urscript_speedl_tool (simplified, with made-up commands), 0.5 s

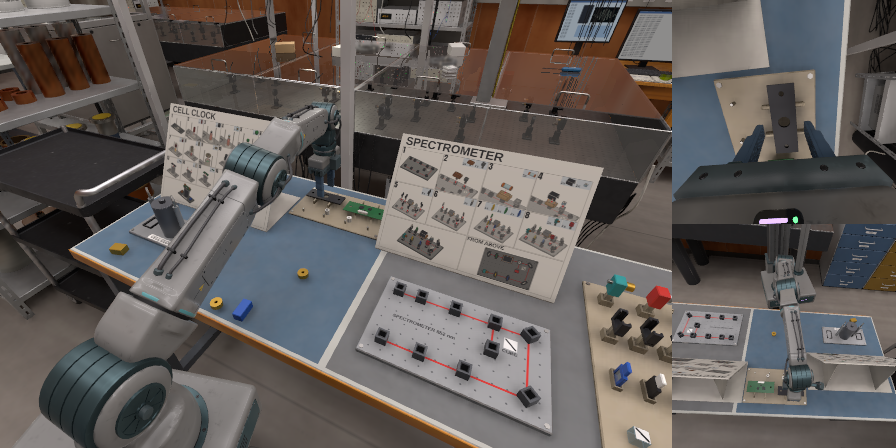R -39 539 860, 0 100 0, 45 0 89, 56. Base. Camera 595, -1 62 78, 100 1 0

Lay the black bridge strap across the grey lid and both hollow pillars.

speedl(in_tool([-0.003, 0.000, 0.045, -0.01, -0.01, -0.02]), a=5)
rq_move(125)
set_base([0.000, 0.000, 0.000])
